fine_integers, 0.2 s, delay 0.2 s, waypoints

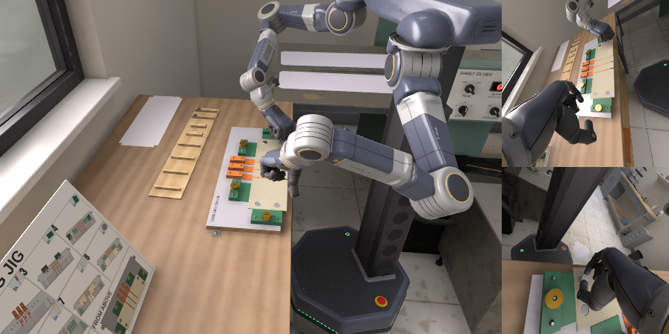R 290 -121 845, 0 0 -100, -71 71 0, 4, tips 18 32 107, 19 59 108, 7 44 66, -10 42 59, -21 41 54. L 390 299 996, 0 0 -100, -25 97 0, 25, tips 16 -19 107, 16 -74 108, 6 -44 74, -10 -40 66, -21 -39 59. Base. Camera 589 978 1578, -14 -79 -60, -99 17 1
29037,-12128,84505,-12012,29009,65,427,1786,3226,10687,1892,5859,10787,652,4448,6639,-958,4163,5893,-2148,4062,5375,39038,29882,99621,4017,-31139,16,2493,1645,-1899,10652,1640,-7428,10781,632,-4356,7408,-952,-4012,6601,-2130,-3875,5940,0,0,0

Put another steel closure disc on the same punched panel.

29016,-12101,83606,-12008,29010,67,0,1773,3489,10410,1941,5483,10638,654,4455,6641,-964,4181,5889,-2119,4063,5378,39017,29844,99633,4017,-31139,9,2495,1556,-1894,10652,1603,-7469,10718,633,-4357,7419,-956,-4012,6612,-2061,-3875,5867,-5,-1,-8
